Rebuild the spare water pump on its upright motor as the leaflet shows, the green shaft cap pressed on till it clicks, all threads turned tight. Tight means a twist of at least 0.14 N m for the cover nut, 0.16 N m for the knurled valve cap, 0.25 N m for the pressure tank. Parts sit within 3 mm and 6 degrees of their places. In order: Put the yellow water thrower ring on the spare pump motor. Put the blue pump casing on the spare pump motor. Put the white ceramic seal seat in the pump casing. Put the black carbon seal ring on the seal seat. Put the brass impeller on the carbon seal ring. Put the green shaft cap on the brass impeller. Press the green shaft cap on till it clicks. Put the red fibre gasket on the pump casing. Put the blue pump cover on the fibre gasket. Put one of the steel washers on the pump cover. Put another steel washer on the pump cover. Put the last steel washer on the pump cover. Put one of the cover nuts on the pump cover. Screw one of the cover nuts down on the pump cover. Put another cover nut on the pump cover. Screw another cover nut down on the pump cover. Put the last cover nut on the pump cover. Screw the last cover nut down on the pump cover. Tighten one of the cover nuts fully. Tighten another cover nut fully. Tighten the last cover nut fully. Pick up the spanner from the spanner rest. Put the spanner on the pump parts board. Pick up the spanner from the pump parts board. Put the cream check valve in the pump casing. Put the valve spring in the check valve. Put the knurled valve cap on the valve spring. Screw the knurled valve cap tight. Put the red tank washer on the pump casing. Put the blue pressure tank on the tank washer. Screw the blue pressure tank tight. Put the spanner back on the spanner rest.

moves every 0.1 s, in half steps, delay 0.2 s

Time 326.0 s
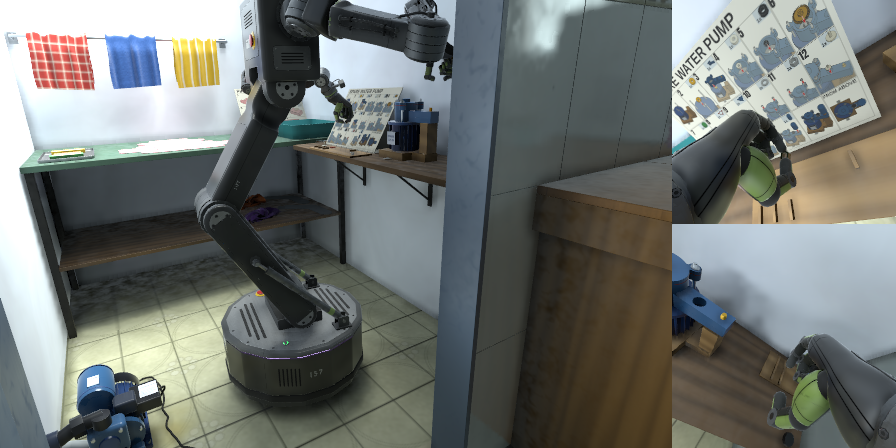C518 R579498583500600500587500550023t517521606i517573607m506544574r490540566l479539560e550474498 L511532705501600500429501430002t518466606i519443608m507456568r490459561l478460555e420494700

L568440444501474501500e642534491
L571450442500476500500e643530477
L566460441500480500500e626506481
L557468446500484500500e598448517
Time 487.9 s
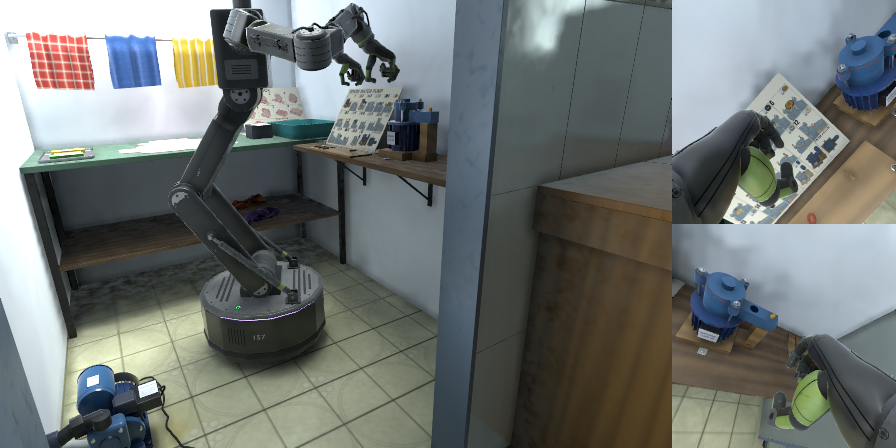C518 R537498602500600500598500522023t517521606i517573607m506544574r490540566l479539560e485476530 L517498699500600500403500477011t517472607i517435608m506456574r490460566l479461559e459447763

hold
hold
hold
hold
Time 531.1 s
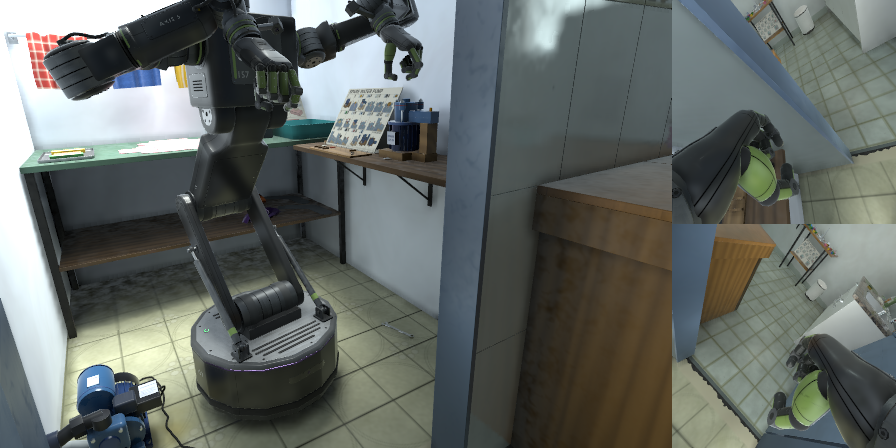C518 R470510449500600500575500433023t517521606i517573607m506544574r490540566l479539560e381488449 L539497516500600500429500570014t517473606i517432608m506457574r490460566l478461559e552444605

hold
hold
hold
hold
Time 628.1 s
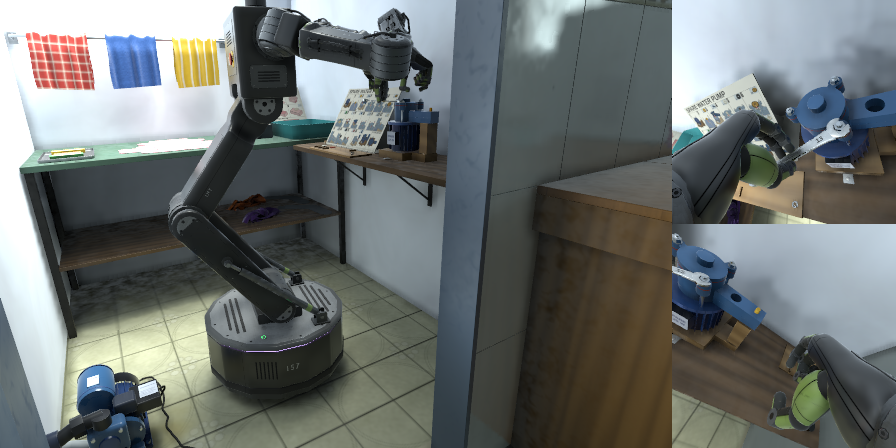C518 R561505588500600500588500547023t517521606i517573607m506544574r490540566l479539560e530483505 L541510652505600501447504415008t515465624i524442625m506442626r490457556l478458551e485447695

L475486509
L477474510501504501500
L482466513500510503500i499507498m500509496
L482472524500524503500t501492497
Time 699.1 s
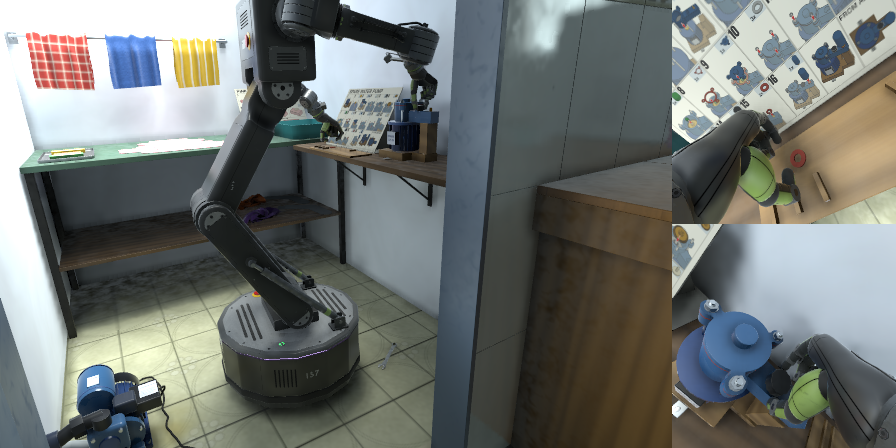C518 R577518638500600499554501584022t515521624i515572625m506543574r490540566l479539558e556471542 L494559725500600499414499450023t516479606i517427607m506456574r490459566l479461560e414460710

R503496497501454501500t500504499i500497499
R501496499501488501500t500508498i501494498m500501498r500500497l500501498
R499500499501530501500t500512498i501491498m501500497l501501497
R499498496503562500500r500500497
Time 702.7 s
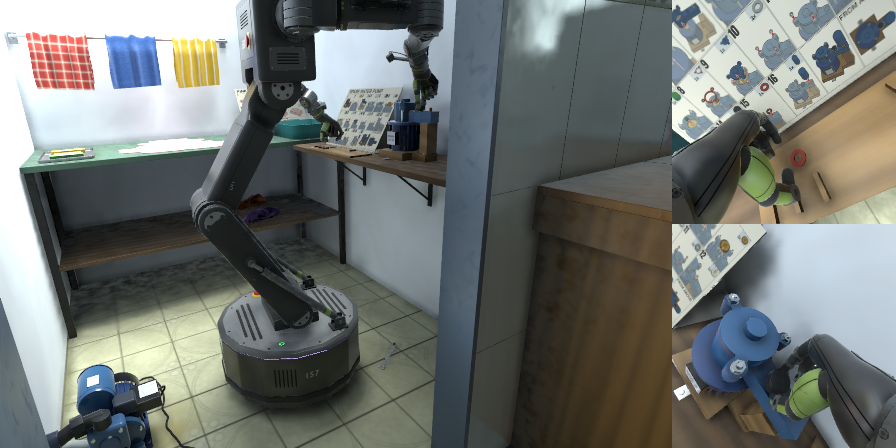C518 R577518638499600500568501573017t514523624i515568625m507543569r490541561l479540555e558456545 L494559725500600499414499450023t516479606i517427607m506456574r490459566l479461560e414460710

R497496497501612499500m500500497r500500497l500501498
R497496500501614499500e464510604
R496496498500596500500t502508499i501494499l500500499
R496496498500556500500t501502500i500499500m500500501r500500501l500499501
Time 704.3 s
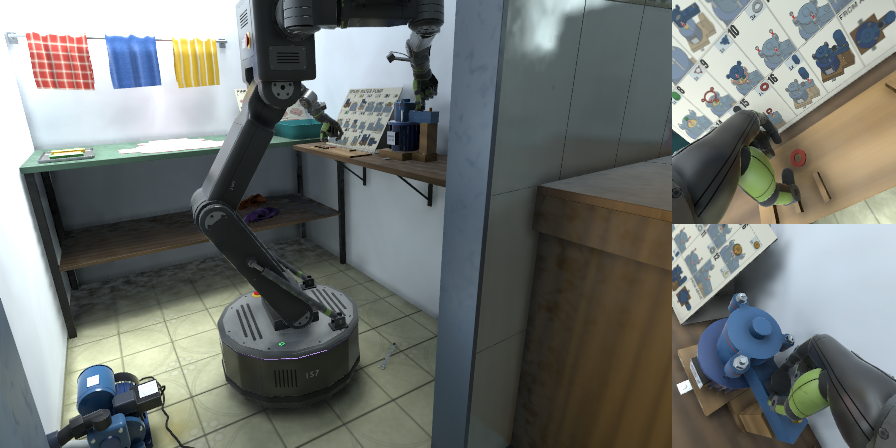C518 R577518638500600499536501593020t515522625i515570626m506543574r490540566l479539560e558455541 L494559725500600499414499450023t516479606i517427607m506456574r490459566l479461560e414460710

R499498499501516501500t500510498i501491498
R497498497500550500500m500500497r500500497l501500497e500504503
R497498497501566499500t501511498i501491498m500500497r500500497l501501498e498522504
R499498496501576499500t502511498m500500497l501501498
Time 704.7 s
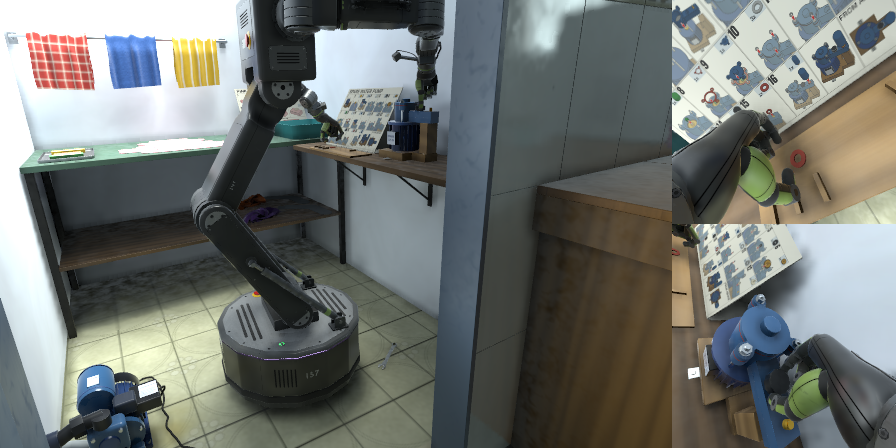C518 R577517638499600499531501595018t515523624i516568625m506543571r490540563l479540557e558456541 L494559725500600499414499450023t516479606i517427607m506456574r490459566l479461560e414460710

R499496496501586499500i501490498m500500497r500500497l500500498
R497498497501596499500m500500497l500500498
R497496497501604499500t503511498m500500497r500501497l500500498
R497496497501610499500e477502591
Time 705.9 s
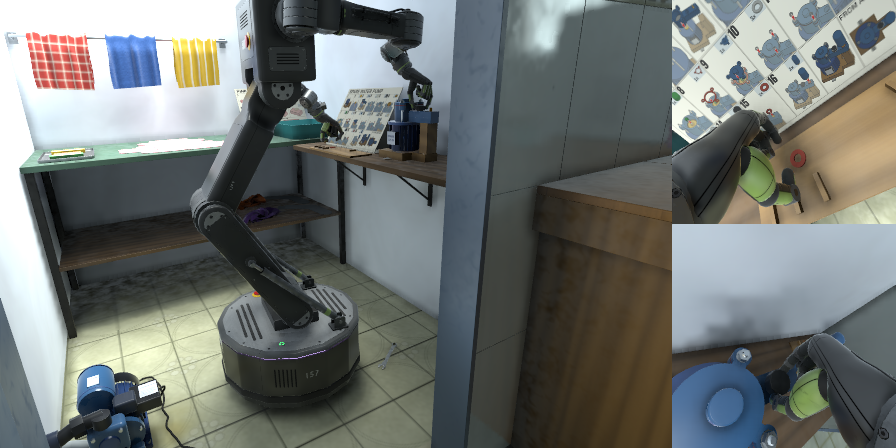C518 R577518637501600501596500471018t514523624i515568625m506545563r490541557l478542551e550461568 L494559725500600499414499450023t516479606i517427607m506456574r490459566l479461560e414460710

R500496500499490501500t500498500i500502500
R501498499500448500500t500497500i501504500e521488457
R503498497500408500500t501494500i501507500m500499501r500499501l500499501
R500498494499390501500t501494500i500506500m500499506r500500504l500500503
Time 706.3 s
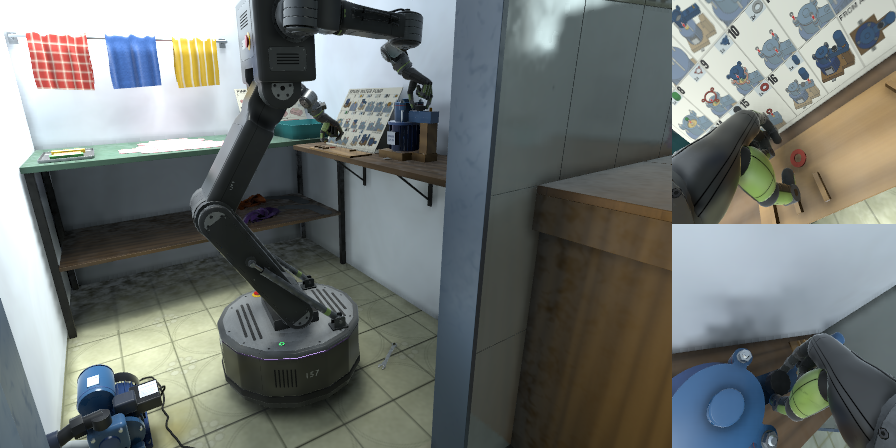C518 R577518638500600500598500478020t513522624i515570626m506544563r490541556l478542551e552460564 L494559725500600499414499450023t516479606i517427607m506456574r490459566l479461560e414460710

R500498494499388501500t501496500m500499508r500499504l500499504e523494412
R500500497499388501500t501500500m500500508r500499507l501498506
R500500500499394501500t501507500i500494500m500500507r500499507l501498506e510480442
R499500499501408501500i500494500r500500505e507476469
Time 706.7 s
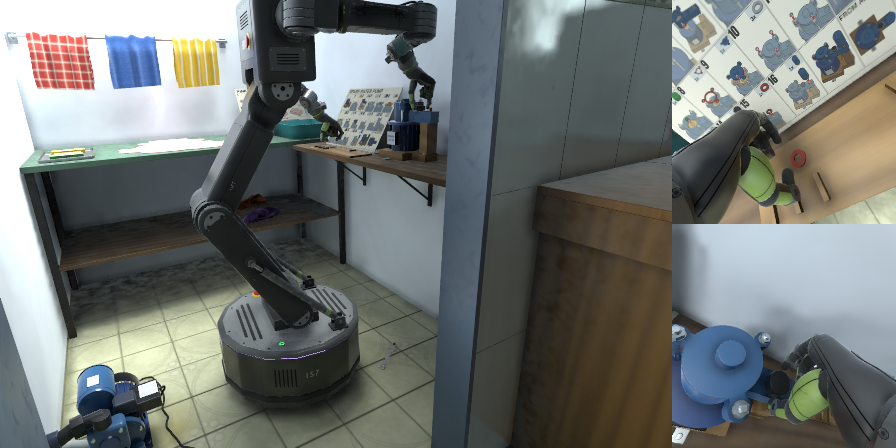C518 R577517638500600499584500554029t514516624i515576626m506543569r490541560l478541554e557458546 L494558725500600499414500450023t516479606i517427607m506456574r490459566l479461560e415460710

R500494500501422501500i500494500
R500494500501432501500t500505500i500495500
R501498499503454500500t500503499i500496499m500501500
Rt500507498i501493498m500500498r500500498l500500498
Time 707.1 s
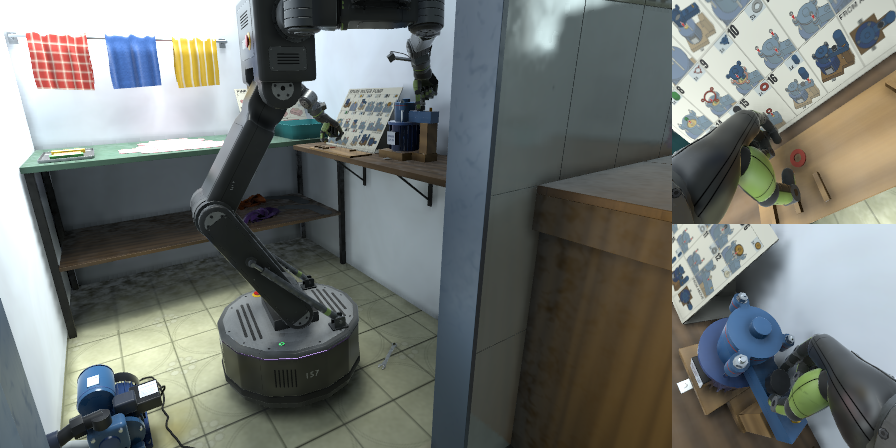C518 R577518638500600499530501596020t515522625i515570626m506543574r490540566l479540559e558456541 L494559725500600499414499450023t516479606i517427607m506456574r490459566l479461560e414460710

R500498497501520501500t500511497i501489497m500500497r500500497
R497498497500552500500m500500497l501500497e500498503
R497496497500568500500t501512498m500500497r500500497
R497496497501578499500m500500497r500500497l501501498
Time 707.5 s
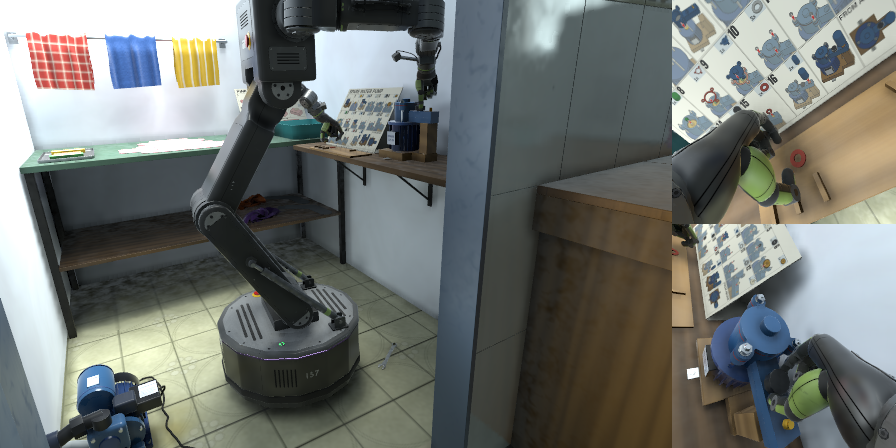C518 R577518638499600500533500594018t515523624i516568625m506543572r490540564l479540558e558457541 L494559725500600499414499450023t516479606i517427607m506456574r490459566l479461560e414460710

R499496496501586499500m500500497l500500498
R499496496501594499500t503511498m500500497r500500497l500500498
R497496497501604499500
R497496497501612499500m500500497r500500497l500501498e475502592
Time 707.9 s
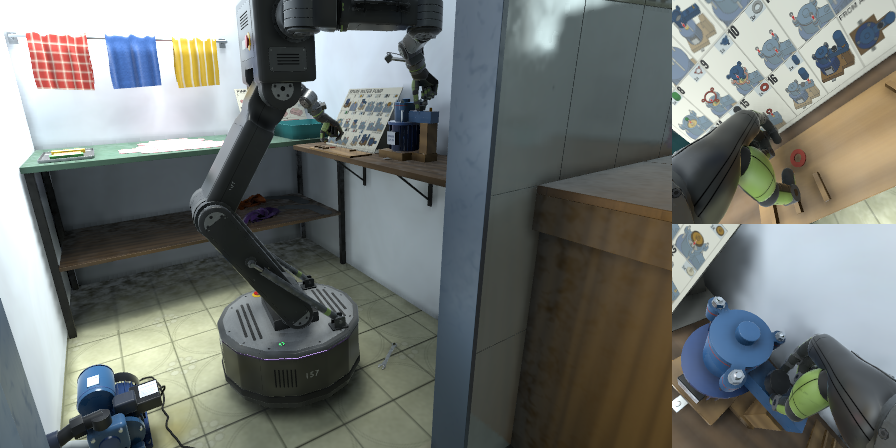C518 R577518638499600500580500561017t514523624i515568625m506543569r490540561l479540555e557457548 L494559725500600499414499450023t516479606i517427607m506456574r490459566l479461560e414460710

R496496498500614500500
R497494500499596499500t502507499i501494499l500500499
R496494498499556499500t501502500i500499500m500500501r500500501l500499501
R499496499500504500500t501498500i500502500m500500502
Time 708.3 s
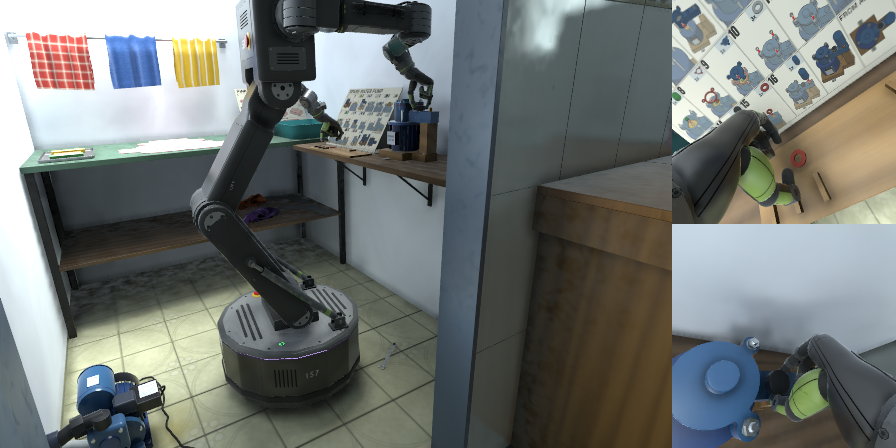C518 R577518637500600500598500478018t513523624i515567625m506543565r491540558l479541553e551459566 L494559725500600499414499450023t516479606i517427607m506456574r490459566l479461560e414460710

R501496499500446500500t501496500i500504500
R502498496499406501500t501495500i500506500m500500502r500500502l500500501e531486424
R500500494499390501500t502495500i500506500m500500504l501499502
R500498497499388501500t501498500m500500505r500500502l501499503e523490415
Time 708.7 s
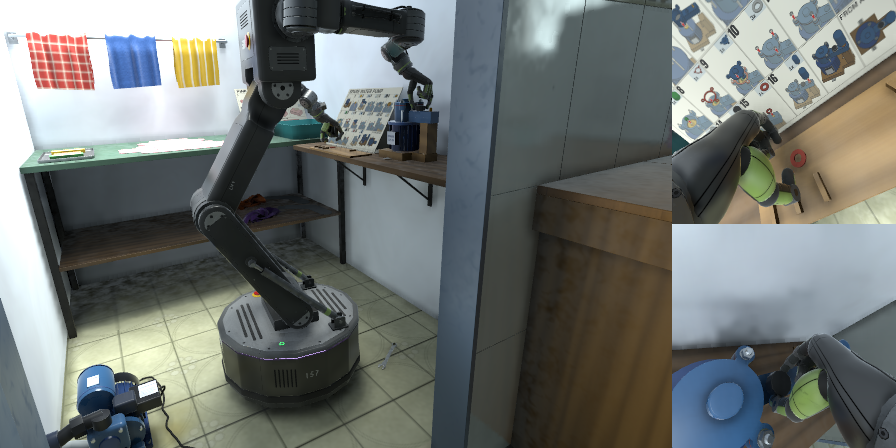C518 R577517638500600500600500497022t514520624i515571625m506543567r491540559l478540554e554459559 L494559725500600499414499450023t516479606i517427607m506456574r490459566l479461560e415460710

R499500499499394501500t501500500m500500505r500500502
R497498500500400500500t500507500i500495500m500500504r499500505l500500504e510482445
R497500500501412501500t500506500i500495500e506478468
R501498499501424501500t500505500i500495500
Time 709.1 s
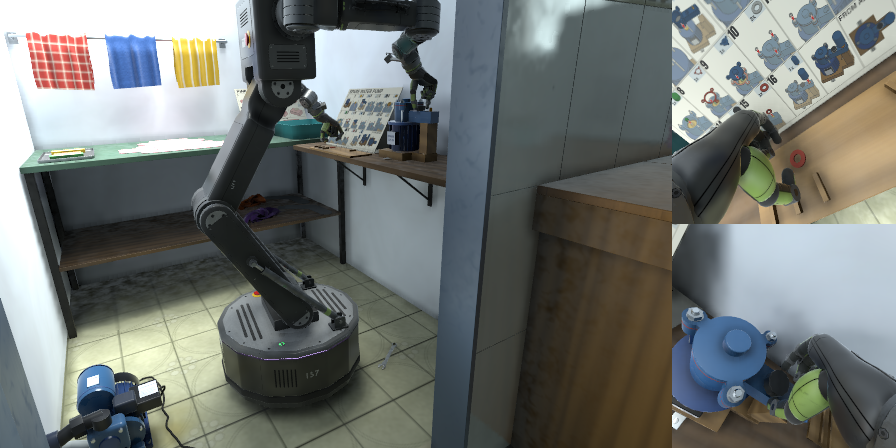C518 R577518638500600499573501569027t515517624i515576625m506543573r491540562l479539557e558456544 L494559725500600499414499450023t516479606i517427607m506456574r490459566l479461560e415460710

R501496499501432501500t500499500i500495500
R500498497501452501500t500504499i500497499m500501499r500501500l500500499
R499498499501476501500t501508498i501493498m500500497r500501498l500500498
R497498497500512500500t501512498i501491498r500500497l501500497
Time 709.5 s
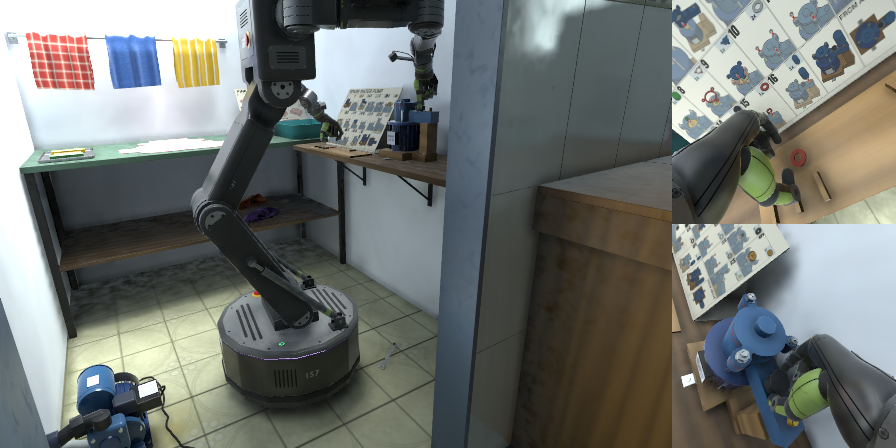C518 R577517638500600500527500596020t515521624i515569625m506543574r490540566l479539560e558456541 L494559725500600499414499450023t516479606i517427607m506456574r490459566l479461560e415460710

R497498497500546500500m500500497r500500497e500496500
R497498497500566500500m500500497r500500497l501501497
R497496497501576499500t502511498i501491498m500500497r500500497
R497496497501586499500i501490498m500500497l500500498
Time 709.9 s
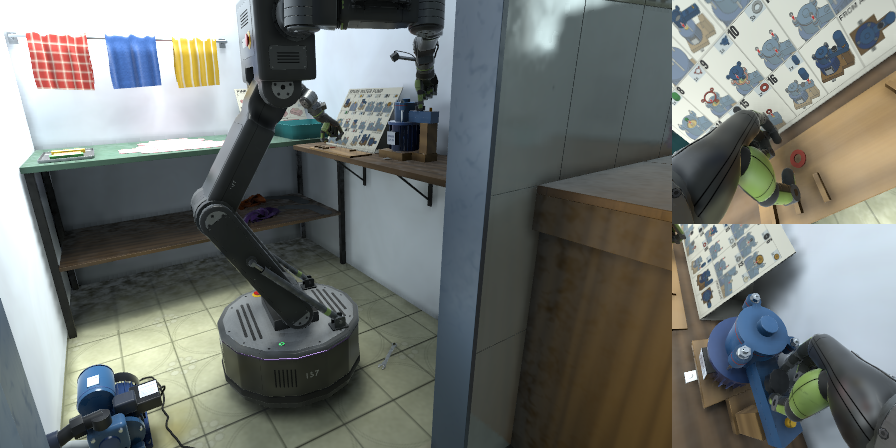C518 R577518638499600500542501591017t514523624i515568625m507543571r490540563l479539557e558456541 L494559725500600499414499450023t516479606i517427607m506456574r490459566l479461560e414460710

R499498499501594499500m500500497r500501497l500500498
R499496499501602499500m500500497l500500498
R497496497501610499500e477506588
R496496498501614499500i501491498m500500497r500501497l500501498
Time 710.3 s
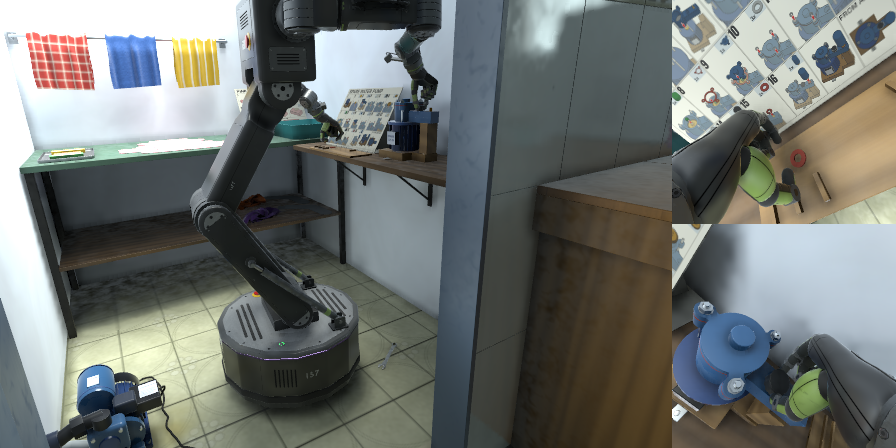C518 R577518638499600500588500548017t514523624i515567625m507543567r490541560l479539554e557456551 L494559725500600499414499450023t516479606i517427607m506456574r490459566l479461560e414460710

R496496498499602499500
R496496498499562499500
Rt505511498m500501499r500501499l500501499
R499496499500504500500
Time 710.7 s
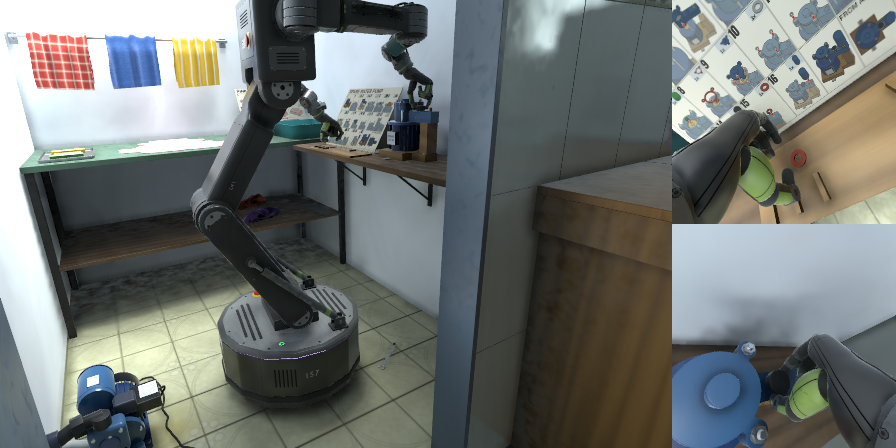C518 R577518637500600500597500476017t513523624i515568625m507543564r490542557l478541552e551459567 L494559725500600499414499450023t516479606i517427607m506456574r490459566l479461560e415460710

hold
hold
R500496500500502500500t503508499i501494499
R500496500500496500500t501502500i500498500
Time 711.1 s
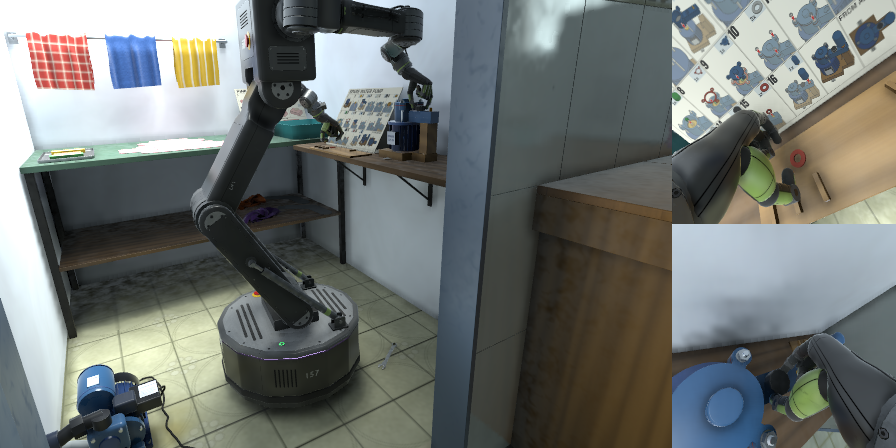C518 R577518637500600500596500471018t514523624i515568625m507544563r490542556l478541551e550459568 L494559725500600499414499450023t516479606i517427607m506456574r490459566l479461560e414460710

R501496499500458500500t500499500i500501500e516486470
R503498497499414501500t500496500i500503500
R502498496499392501500t500495500i500506500m500500501r500500501
R502500496499388501500t500495500i500507500m500499505r500499504l500499501e526494409
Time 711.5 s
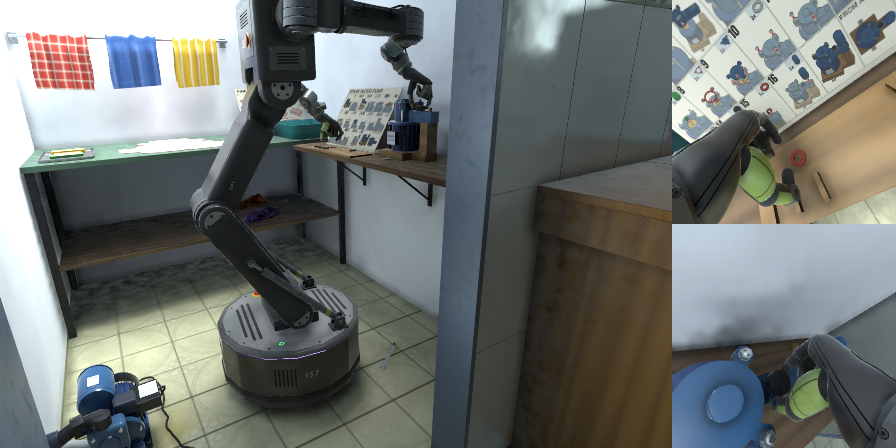C518 R577517638500600500600500491020t514522624i515569626m507544563r490542556l478541551e554457561 L494559725500600499414499450023t516479606i517427607m506456574r490459566l479461560e415460710

R500498497500392500500t501497500i500504500m500498507l501498505
R499498499501398501500t501504500i500496500m500499510r500498508l501498509e512486438
R497498500500408503500t501507500r500499507l501499507e508474464
R500496500500422500500i501494500r500499505
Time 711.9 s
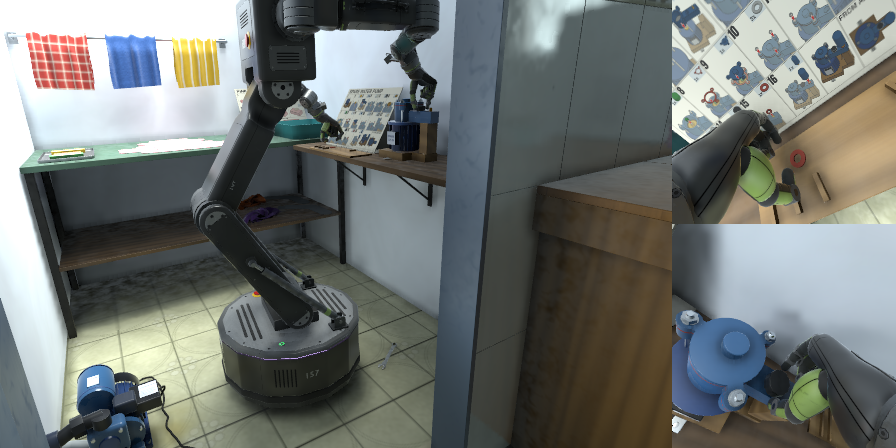C518 R577518638500600499570501572026t514517624i515575626m507543570r490541561l479539556e558455544 L494559725500600499414499450023t516479606i517427607m506456574r490459566l479461560e414460710

R500496500501428501500t500505500i500495500
R501498499501444501500t500502499i500497499
R503498497503470500500t500506499i500494499m500501499r500500499l500500499
R500498497503504500500t500511498i501490498m500500497r500500497l500500497
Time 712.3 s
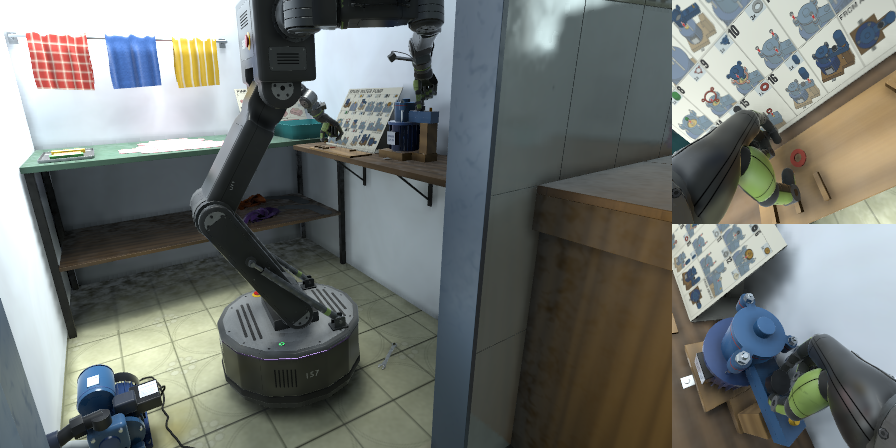C518 R577518638500600499529501596019t515522625i515569626m507543574r490540566l479539559e558455541 L494559725500600499414499450023t516479606i517427607m506456574r490459566l479461560e414460710

R499498496500540500500t500508499i501493499e500498503
R497498497500562500500t500505499i501497499m500500497r500500497e498516504
R497498497500574500500m500500497r500500497l501501498
R499498496501586499500i500496499m500500497l501501498
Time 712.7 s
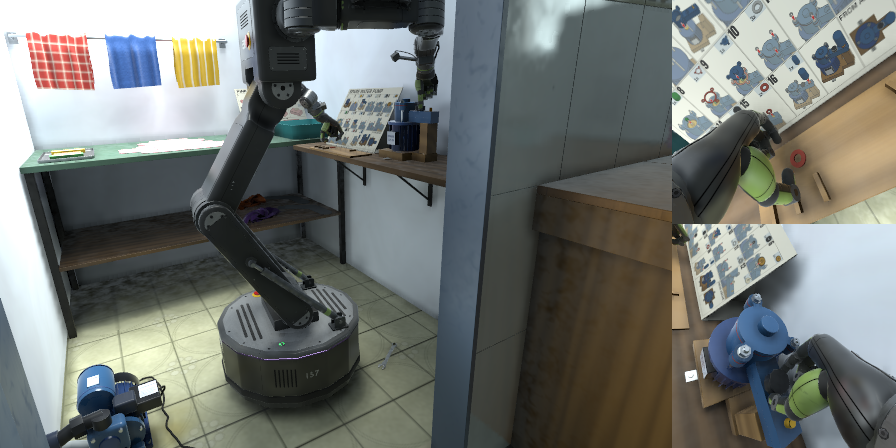C518 R577518638500600500539500592018t515523624i515568626m507543572r490540563l479539557e558457541 L494559725500600499414499450023t516479606i517427607m506456574r490459566l479461560e415460710

R497496497501596499500t502506499i500494499m500500497r500501498l500501498
R497496497501606499500t502507499i500493499m500500497r500501498l500500498
R497496497501610499500t503509498i501492498m500500497r500501497l500500498e478506589
R496496498501612499500t503511498i501492498m500500497l500501498
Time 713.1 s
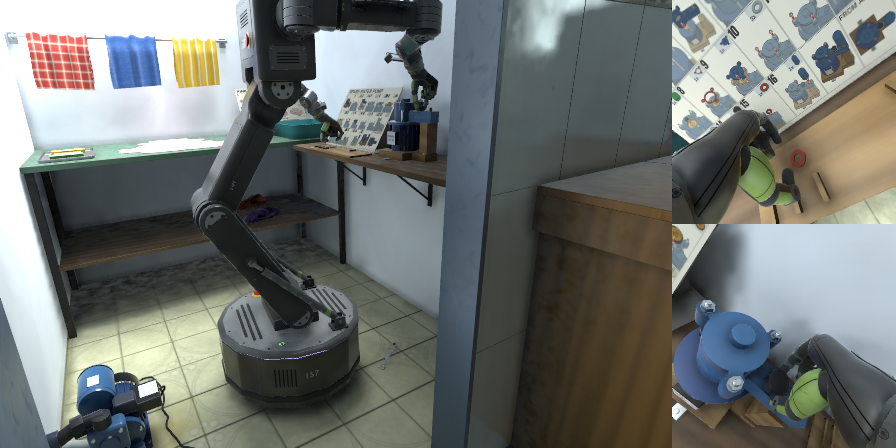C518 R577518638499600500587500550018t514523624i515568625m507543568r490541560l479540555e557459550 L494559725500600499414499450023t516479606i517427607m506456574r490459566l479461560e415460710

R496496498500606500500t502509498i501494498l500500499
R496494498499570499500t501503500i500498500m500500501r500500501
R497496500497522500500t501499500i500502500l500499501
R500496500499462501500t501496500i500503500e513486472
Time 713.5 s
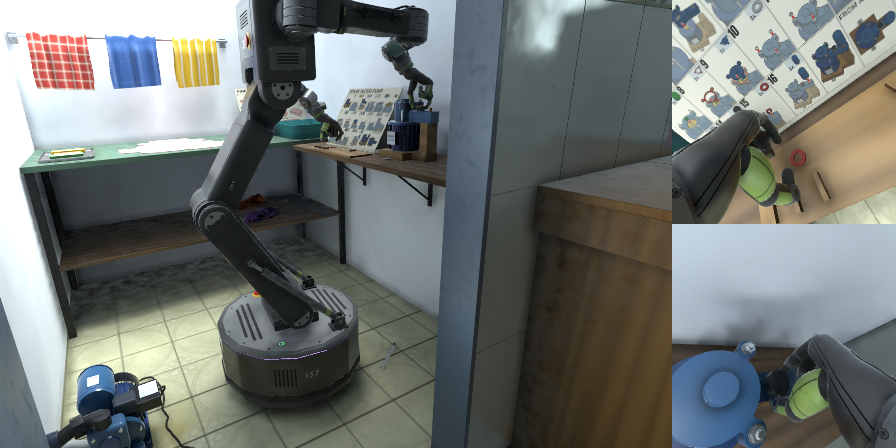C518 R577518637500600501597500475018t513523624i515568625m507543565r490541558l478541553e551461567 L494559725500600499414499450023t516479606i517427607m506456574r490459566l479461560e415460710

R501496499499414501500t501495500i500505500r500500501
R500498494499392501500t501494500i500507500m500500504r500500502l500500502
R500500494499386501500t501498500i500505500m500500506r500500504e526492409
R500500497500388500500m499500506
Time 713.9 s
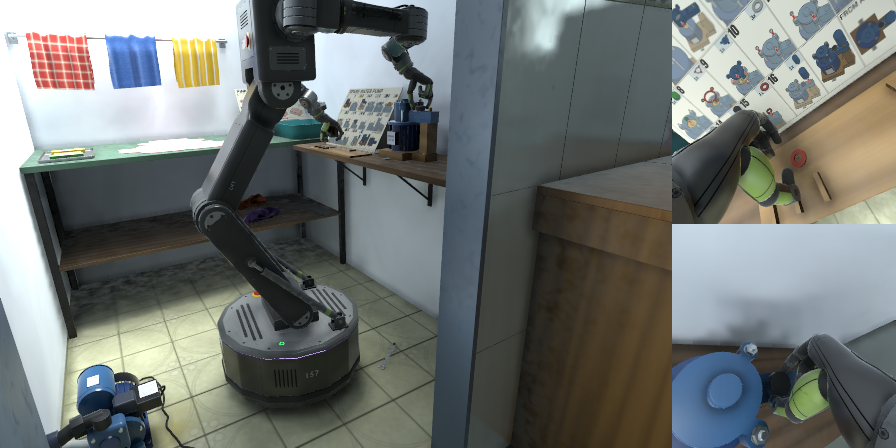C518 R577518638500600500599500511024t513518624i515572625m507543566r491541559l478540553e555459555 L494559725500600499414499450023t516479606i517427607m506456574r490459566l479461560e414460710

R499498499500392500500t501507500i500495500m499500505r499499505l501499505e512484438
R497498500500404500500t501506500i500495500e507476459
R500496500501420501500
R501496499501430501500t500504500i500495500r500500501
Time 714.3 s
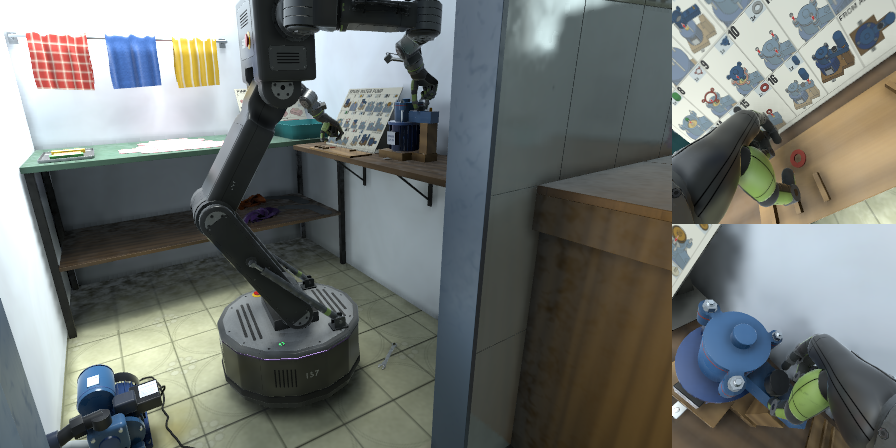C518 R577518638500600499555501583022t515521624i515573625m506543574r490540565l479539559e558456542 L494559725500600499414499450023t516479606i517427607m506456574r490459566l479461560e415460710

R500500497501448501500t500502500i500498500m500501500
Rt500506499i501494499m500501498r500500498l500500499
R499498499501512501500t500509498i501492498m500500497r500500497l500500497
R499498499500546500500t500507499i501494499m500500497l501500497e500498503
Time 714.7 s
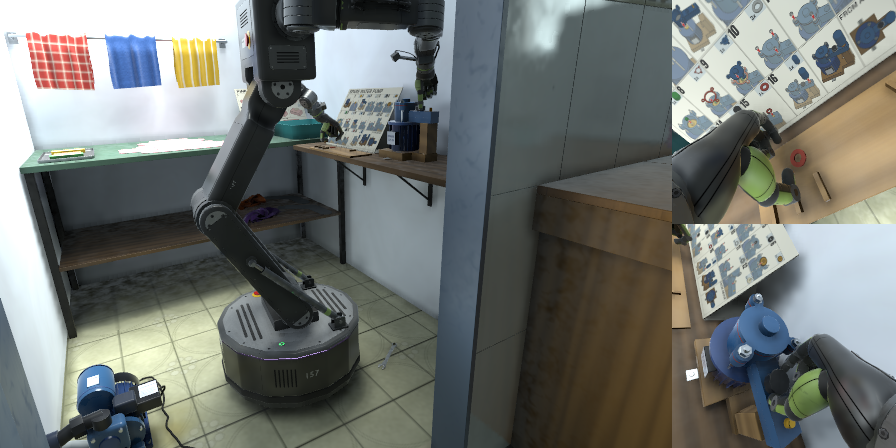C518 R577518638500600500522500598020t515522624i515570625m506543574r490540566l479539560e558458541 L494559725500600499414499450023t516479606i517427607m506456574r490459566l479461560e415460710

R497496497501564499500t501508499i500493499m500500497r500500497
R497496497501576499500t502509499m500500497r500500497l501501497
R499496496501586499500t503510498i501491498m500500497
R500496497501594499500t503511498i501490498m500500497r500500497
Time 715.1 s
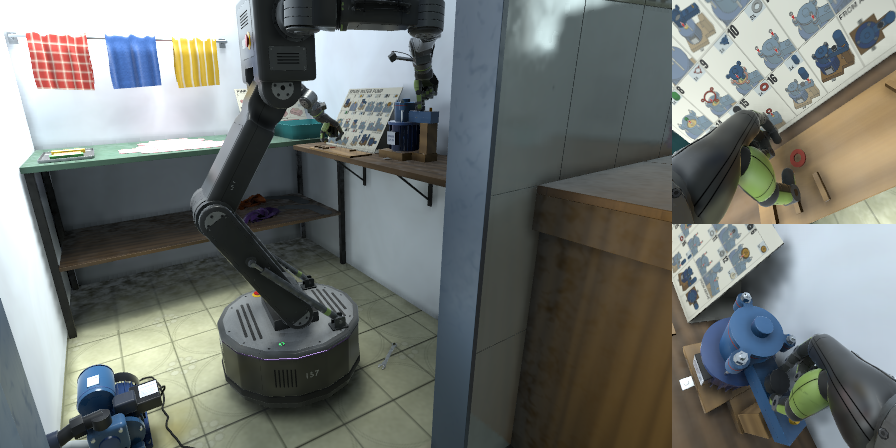C518 R577518638499600500553500585018t514523624i515569625m506544570r490540563l479539557e558457542 L494559725500600499414499450023t516479606i517427607m506456574r490459566l479461560e414460710

R499496499501602499500m500500497r500501497l500500498e484504576
R497496497501610499500m500500497l500500498
R496496498499614499500t503512497m500500497r500501497l500500498e466508603
R496496498499604499500
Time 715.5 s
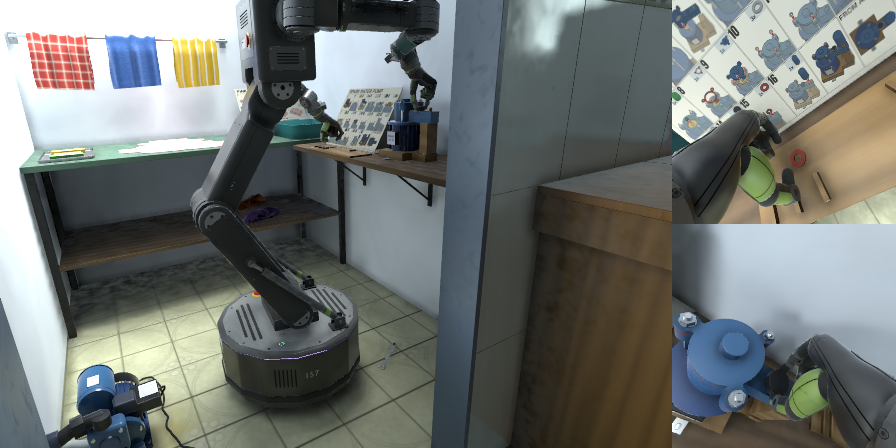C518 R577518637499600501595500530018t514523624i515568625m506544566r490540559l479540553e555458555 L494558725500600499414499450023t516479606i517427607m506456574r490459566l479461560e415460710

R496494498499564499500
Rt504512498m500501499r500501499l500501499
hold
hold
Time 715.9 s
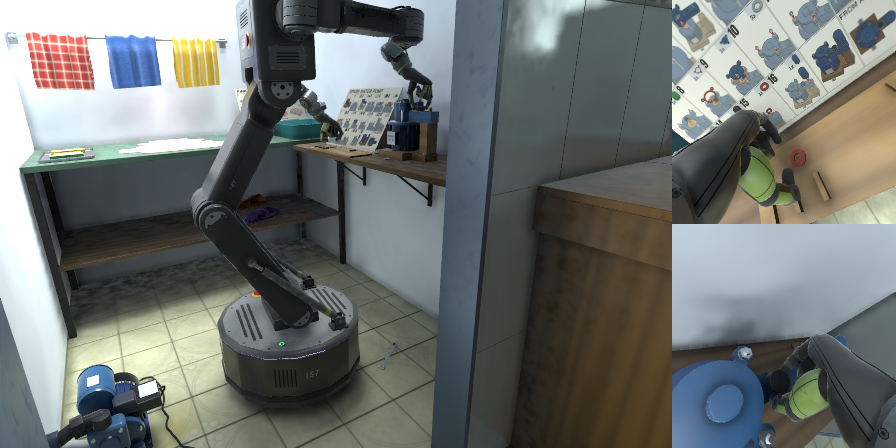C518 R576518637500600500596500471017t514524624i515568625m506544564r490541557l479540552e550460568 L494559725500600499414499450023t516479606i517427607m506456574r490459566l479461560e415460710

R499496499500502500500t503508498i501493498
R500496500500496500500t500502500i500498500
R501496499500458500500t500499500i500501500e516488470
R503496497500414500500t500496500i500503500
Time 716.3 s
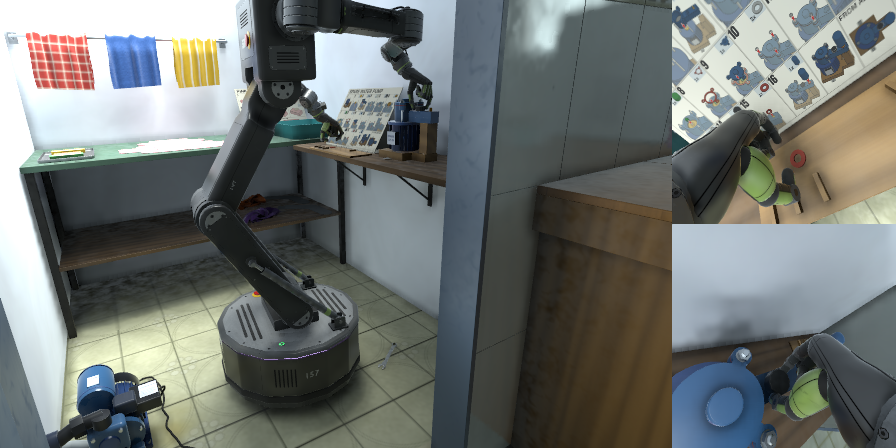C518 R576518637500600500596500471018t514523624i515569625m506545563r490542557l478541551e550460568 L494559725500600499414499450023t516479606i517427607m506456574r490459566l479461560e415460710

R502498496500392500500t500495500i500506500m500499501r500499501l500499501
R502500496499388501500t500494500i500507500m500499505r500498503e526494409
R500500497499388501500t500497500i500504500m500500506r500499506l500499505
R499500499499392501500t501507500i500494500m500500510r500500508l501499508e512486441
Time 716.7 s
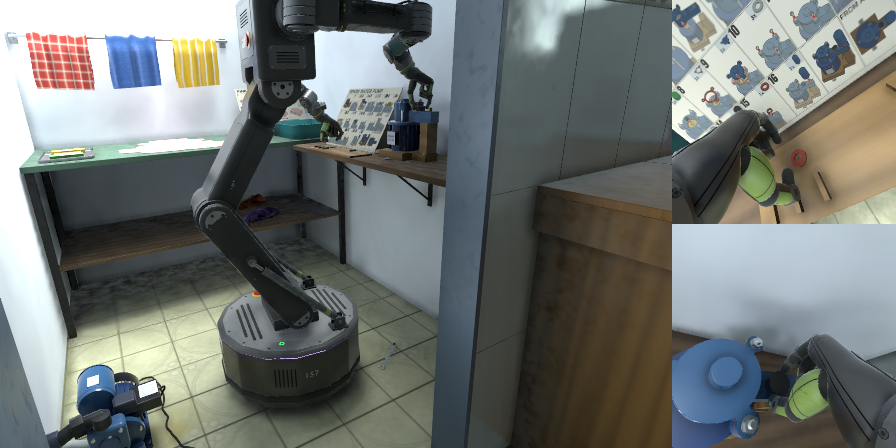C518 R577518638500600500591500541026t514518624i515574626m506544565r490541558l478540552e557457551 L494559725500600499414499450023t516479606i517427607m506456574r490459566l479461560e415460710

R497498500501406501500t501507500i500494500m500500507e506474462 Le500502500
R500496500501420501500t501506500i500494500
R501496499501430501500t500501500l500500501
R501498499503450500500t501506499i501494499m500500499l500500499
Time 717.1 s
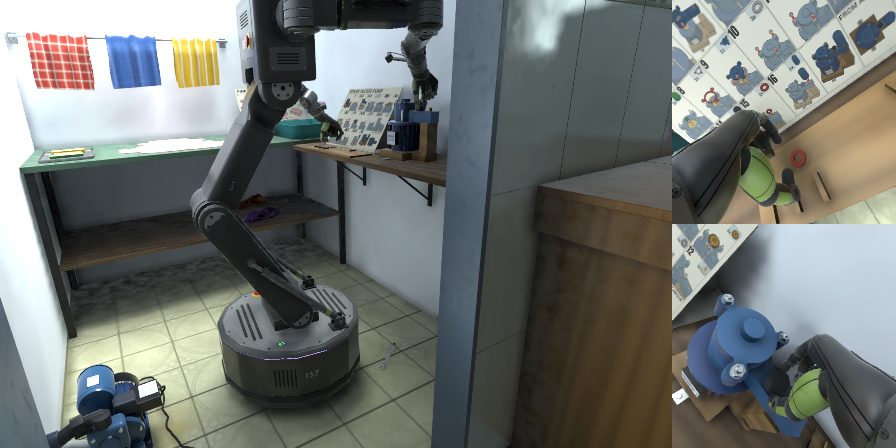C518 R577518638500600499549501587020t515522625i515571626m506543574r490540565l479539559e558454542 L494559725500600499414499450023t516479606i517427607m506456574r490459566l479461560e414460710

R500498497503476500500t500510498i501490498m500500497r500500497l500500497
R497498497501512501500t501512497i502489497l501500497
R497498497500546500500t500512497m500500497e500496506
R497498497500566500500t501513497i502489497m500500497r500500497l501501497
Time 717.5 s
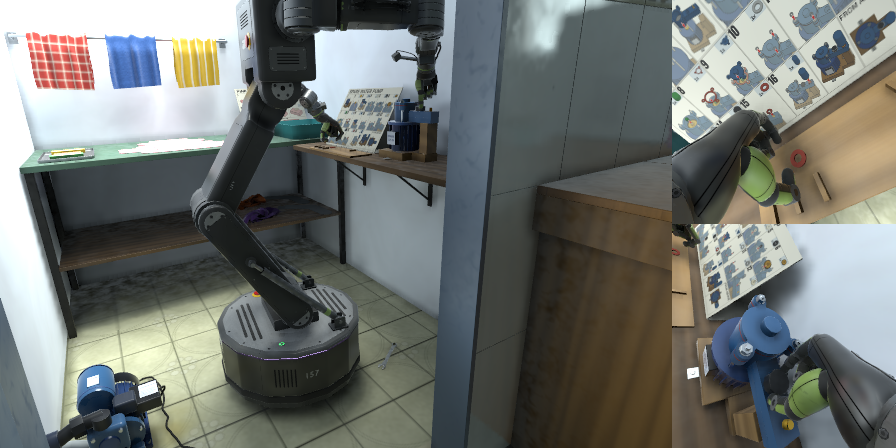C518 R578518638500600500523500597018t516523624i515568625m506543572r490541564l479539558e558456541 L494559725500600499414499450023t516479606i517427607m506456574r490459566l479461560e414460710

R497498497501576501500i501489497m500500497
R499496496501584499500m500500497r500500497
R497496497501594499500t503512498m500500497r500500497l500500498
R497496497501604499500e484504576
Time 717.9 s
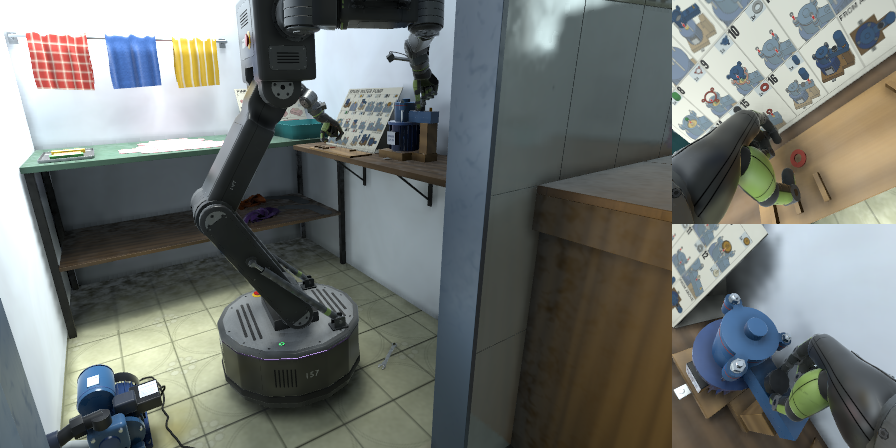C518 R577518638499600500566501575017t514523624i516568625m506543569r490541561l479540555e558455544 L494559725500600499414499450023t516479606i517427607m506456574r490459566l479461560e415460710

R497496497501610499500m500500497r499501497l500500498
R496496498499612499500e466510603
R496496498499602499500t503509498i501493498r500500499
R496496498499566499500t501503500i500498500m500500501r500500501
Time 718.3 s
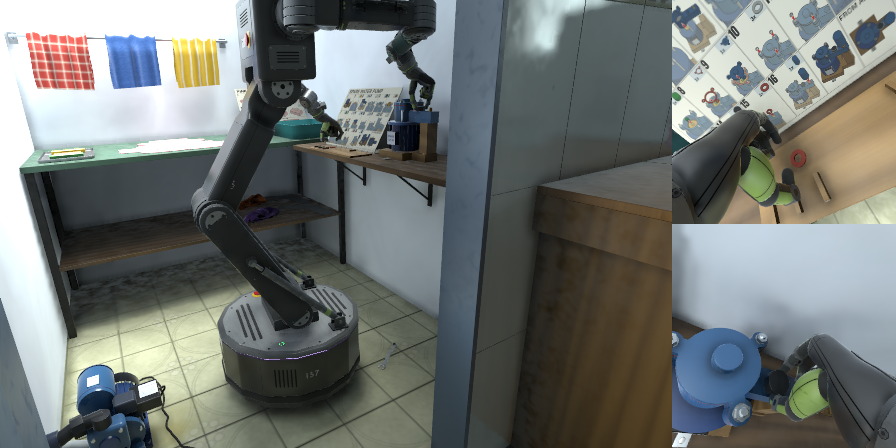C518 R577518637500600501600500509018t514523624i516567625m506543565r490541558l479540553e554457561 L494559725500600499414499450023t516479606i517427607m506456574r490459566l479461560e415460710

R499494499500516500500t501499500i500501500m500500502r501499501l500500501
R501496499500456500500t501496500i500503500e516486470
R502498496500410500500t501494500i500505500r500500501
R500498494499392501500t501495500i500506500m500500504r499500503l500499503
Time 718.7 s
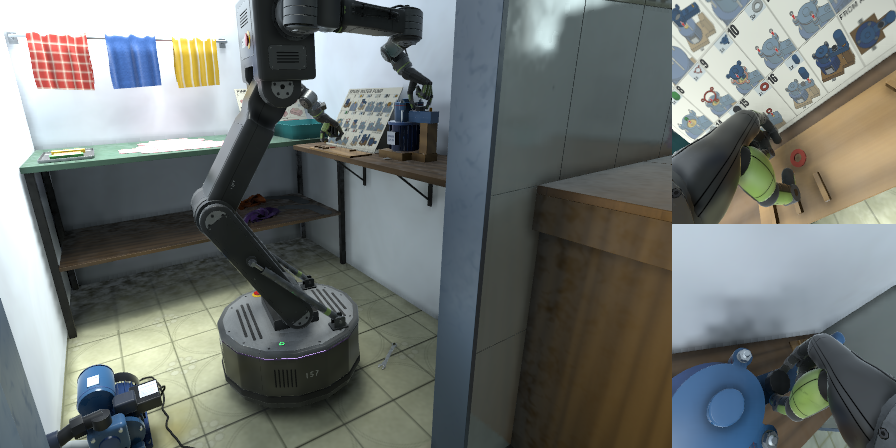C518 R577518638500600501597500476020t513522624i515569625m506543566r491540558l479540553e552457565 L494559725500600499414499450023t516479606i517427607m506456574r490459566l479461560e415460710

R500496497499390501500t501498500m500500506r499499504l500499504e524488416
R500498500499394501500t501500500m500500506l500500503
R499500499500398500500t501506500i500497500m500500505r500500505l500500504e512486444
R499500499500410500500i500496500e508482464
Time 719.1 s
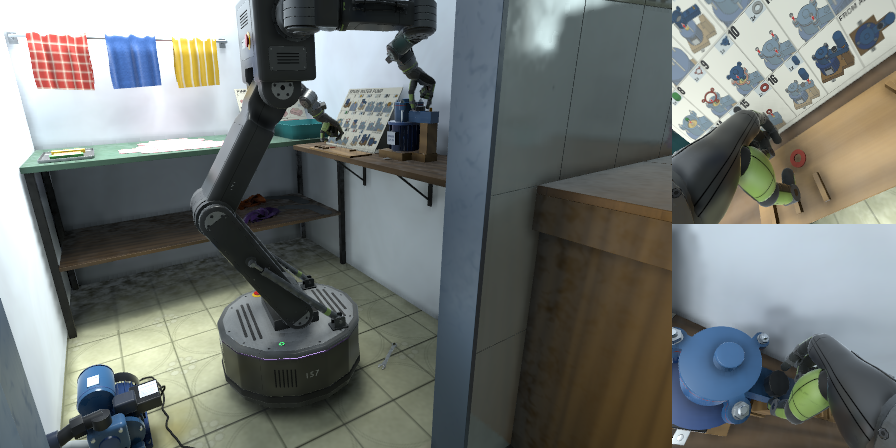C518 R577517638500600499581501559027t515517624i515575625m506543572r490539562l478539556e557455547 L494559725500600499414499450023t516479606i517427607m506456574r490459566l479461560e414460710

R500496497501422501500t500506500i499496500
R500496500501430501500t500505500i500496500
R501498499503446500500t499500500i500498500
R499498499501470501500t500504499i501496499m500500499l501500500
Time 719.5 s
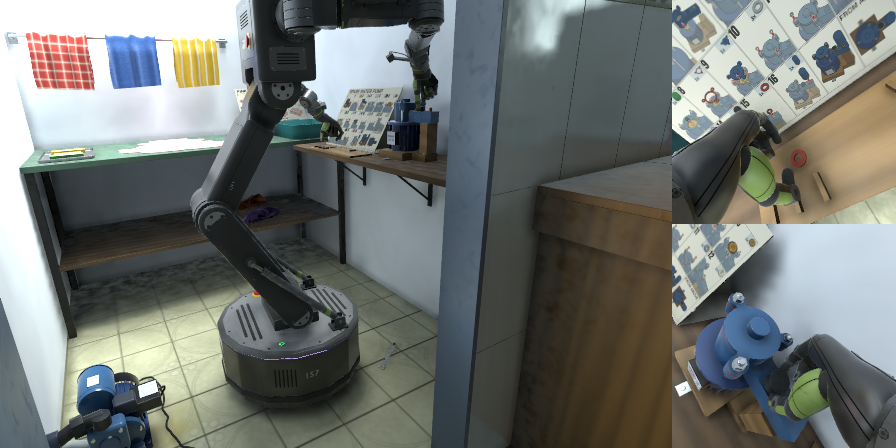C518 R577517638500600499539501592020t515522625i515571625m506543574r490540566l478539559e558454541 L494559725500600499414499450023t516479606i517427607m506456574r490459566l479461560e414460710

R500498497501504501500t500508498i501493498m500500497r500500497l501500498
R497500497500540500500t501512498i501490498e500508503
R497498497500564500500t501511498m500500497r500500497l501500497e498520504
R499498496501576499500t502512498m500500497r500500497l501500497
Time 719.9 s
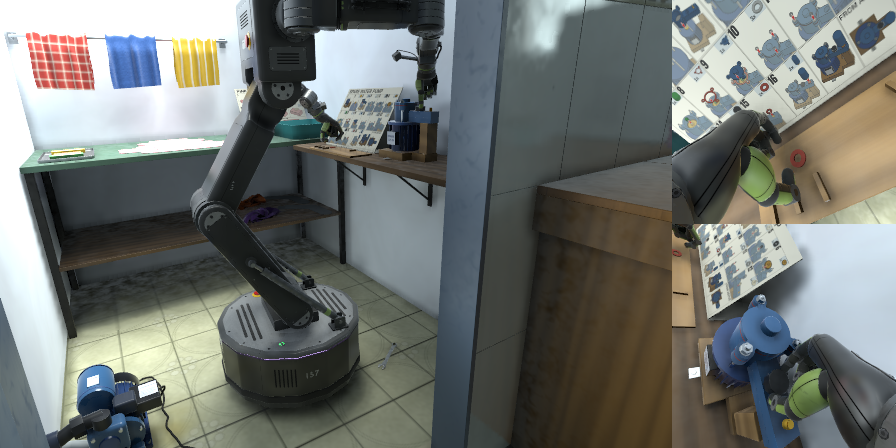C518 R578518638500600500528500596018t515523624i516568625m506543572r490540564l479539558e558456541 L494559725500600499414499450023t516479606i517427607m506456574r490459566l479461560e414460710

R497498497501586499500i501491498m500500497r500500497
R497498497501596499500m500500497r500500497l500500498
R497496497501604499500m500500497r500500497l500500498e486500574
R499496499501610499500
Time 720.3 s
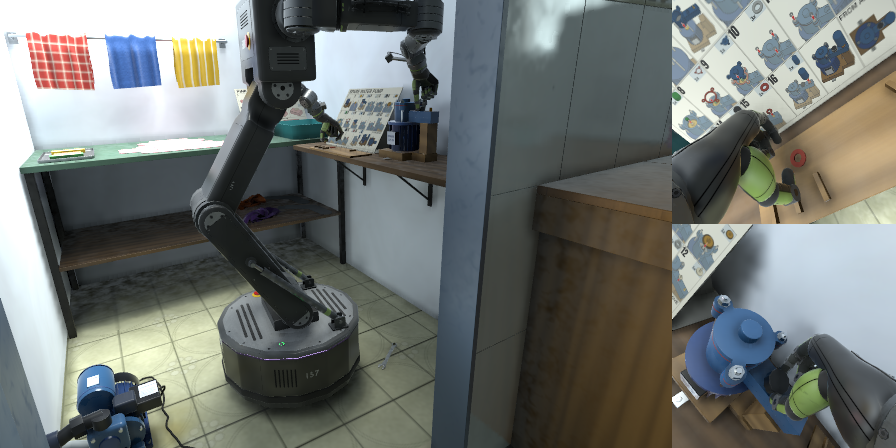C518 R577518638499600500576500565017t514524624i516568625m507543569r490540561l479539555e557458546 L494559725500600499414499450023t516479606i517427607m506456574r490459566l479461560e414460710

R499496499500614500500t504511498m500500497r500501498l500501498
R496496498499606499500e460510600
R496496498499568499500
Rm500501498r500501499l500501499
